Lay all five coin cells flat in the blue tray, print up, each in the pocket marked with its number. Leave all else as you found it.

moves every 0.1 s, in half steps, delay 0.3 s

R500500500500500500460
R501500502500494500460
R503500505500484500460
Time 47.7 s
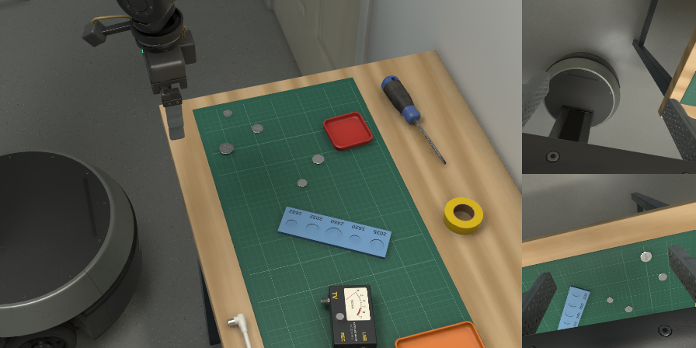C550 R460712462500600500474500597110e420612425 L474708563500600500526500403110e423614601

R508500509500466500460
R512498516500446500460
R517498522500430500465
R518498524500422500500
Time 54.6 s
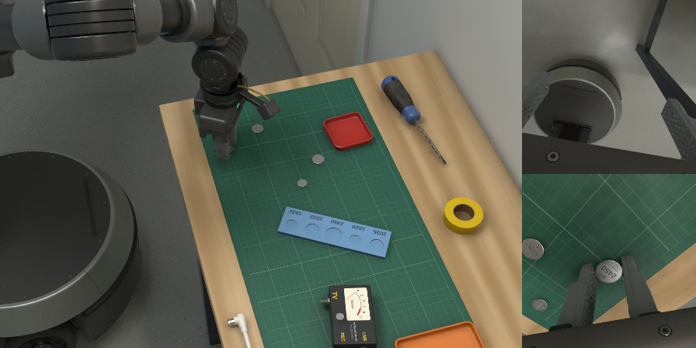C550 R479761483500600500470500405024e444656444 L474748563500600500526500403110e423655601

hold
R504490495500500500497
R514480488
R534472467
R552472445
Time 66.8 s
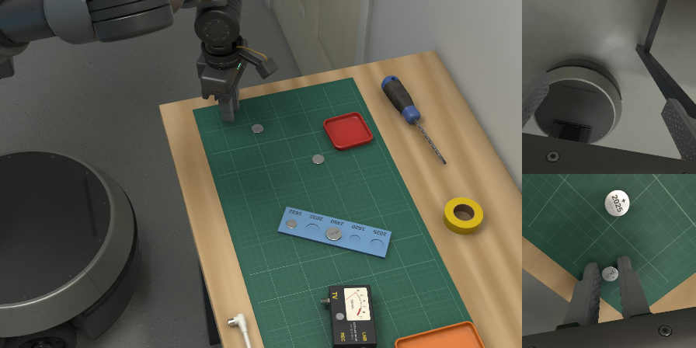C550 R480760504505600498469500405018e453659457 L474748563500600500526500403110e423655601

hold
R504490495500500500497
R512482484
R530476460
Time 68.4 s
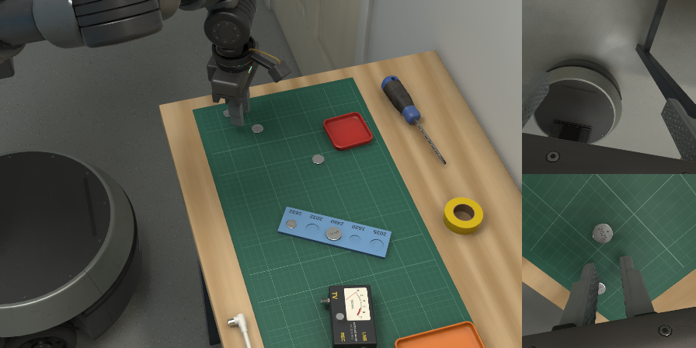C550 R483755499503600499469500405028e450656455 L474748563500600500526500403110e423655601

hold
hold
hold
hold
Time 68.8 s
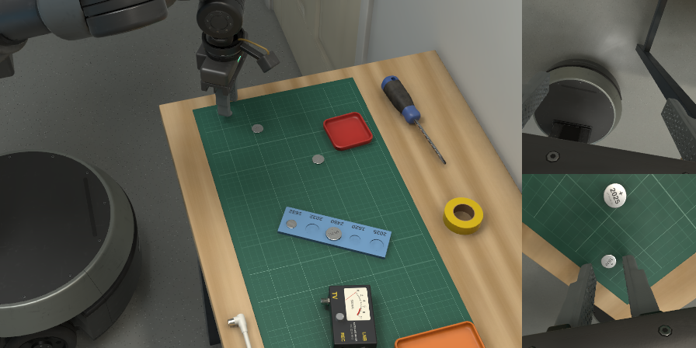C550 R479756504500600500469500405028e451656457 L474748563500600500526500403110e423655601

R500510500500500500497
R498520501500500500496
R498524501
R500518500500500500497
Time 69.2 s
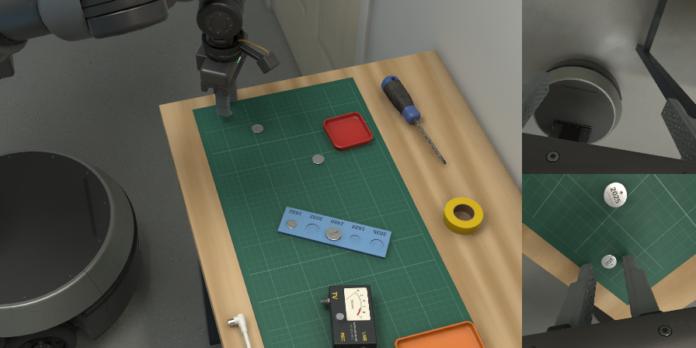C550 R479756504500600500469500405028e451657457 L474748563500600500526500403110e423655601

R500510500
hold
hold
R500502500500500500497
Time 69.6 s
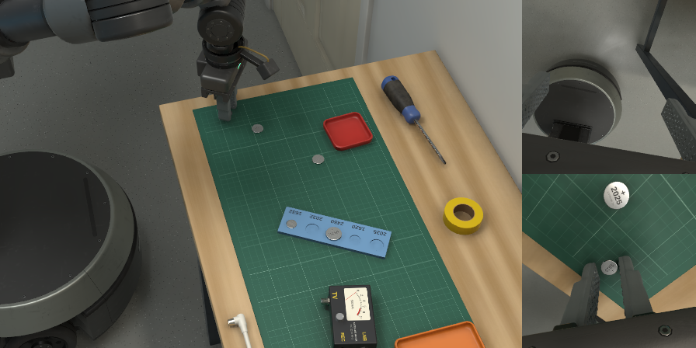C550 R479761504500600500469500405021e453659457 L474748563500600500526500403110e423655601

hold
R500502500500500500497
hold
hold
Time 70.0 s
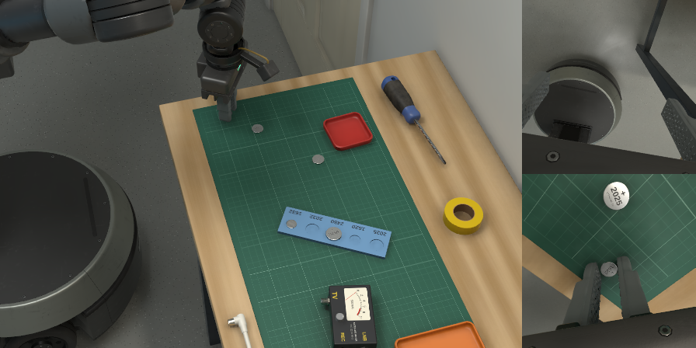C550 R479761504500600500469500405018e453659458 L474748563500600500526500403110e423655601

hold
R505492493500500500497
R511482482
R528474461
R545474437
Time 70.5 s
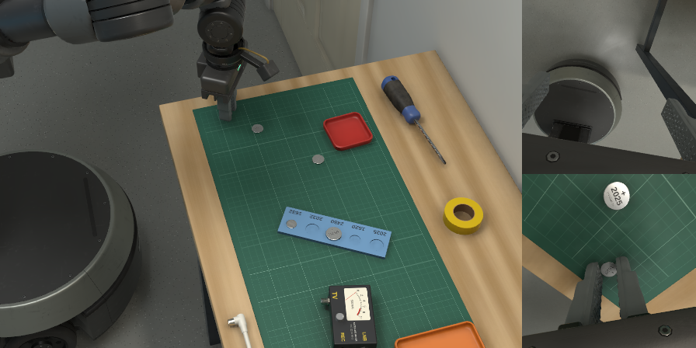C550 R479760504500600500469500405016e453659457 L474748563500600500526500403110e423655601

R560478420e483504462
R565484412e487510466
R567488411
R567490411
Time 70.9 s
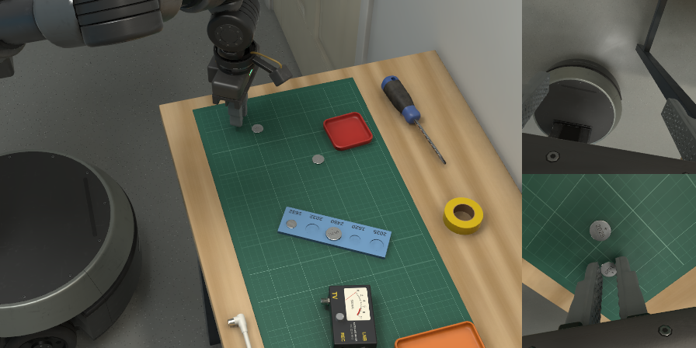C550 R487756493500600500469500405015e449658451 L474748563500600500526500403110e423655601

R567492408
R567496408
R568498410
R568498410
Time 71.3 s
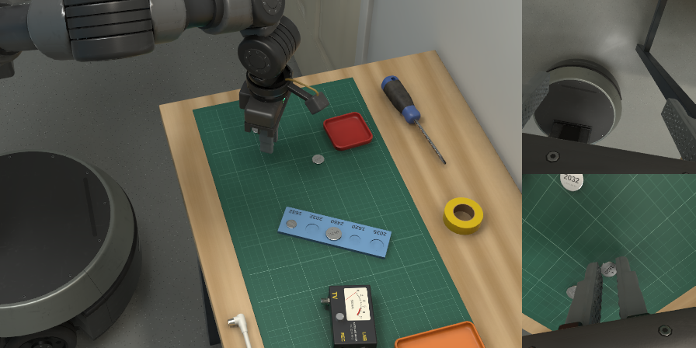C550 R500754475500600501469500405015e448660448 L474748563500600500526500403110e423655601

R568498410
R568500410
R568504410
R567506411
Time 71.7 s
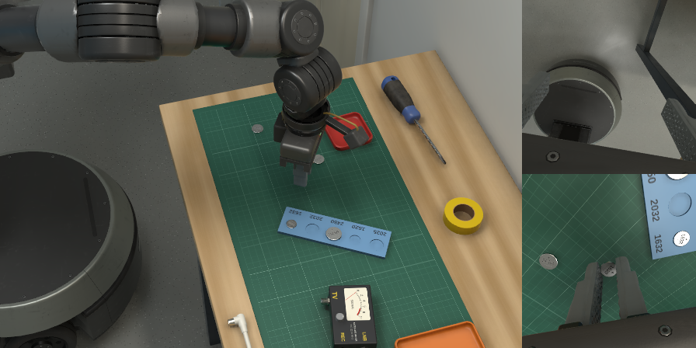C550 R513753457499600501469500405015e452663451 L474748563500600500526500403110e423655601

R559508425
R547510441499500498500e527554524
R529514465e510526506
R509516483e500506496
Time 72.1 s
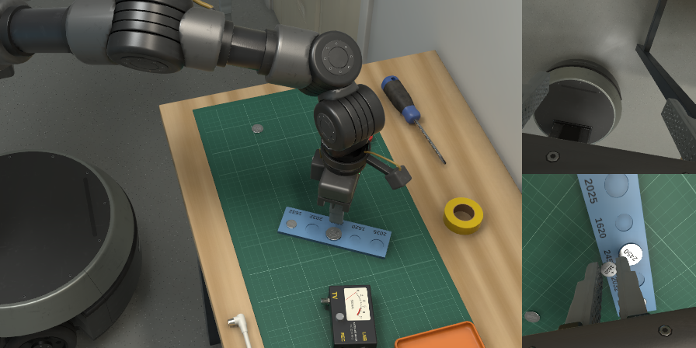C550 R525754440499600501469500405015e461675459 L474748563500600500526500403110e423655601

R499514498e497498495
Re498496497
hold
hold
